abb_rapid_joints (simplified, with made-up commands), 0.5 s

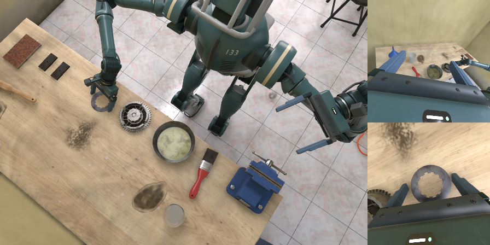R joints 76 72 -88 117 -130 64 64, 499 -339 16, 56 -9 -83, -16 -99 0, 110. L joints 56 79 20 115 -68 88 16, 320 338 469, 80 -53 -29, -53 -84 6, 110. Torso joints 364. Camera 621 208 1130, -22 -16 -96, -58 81 0
T_ROB_R: MoveAbsJ [76.2,72.1,-88.2,116.8,-129.6,63.6,63.8], v10, fine, tool0;
T_ROB_R: g_MoveTo 109.8;
T_ROB_L: MoveAbsJ [56.2,79.2,20.0,114.8,-67.7,87.5,15.6], v10, fine, tool0;
T_ROB_L: g_MoveTo 110.0;
Set_torso [364.2];

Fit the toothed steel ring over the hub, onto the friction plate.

T_ROB_R: MoveAbsJ [75.9,71.8,-88.3,116.2,-129.3,63.1,63.6], v10, fine, tool0;
T_ROB_R: g_MoveTo 97.1;
T_ROB_L: MoveAbsJ [56.3,79.5,19.6,114.7,-67.6,87.2,15.5], v10, fine, tool0;
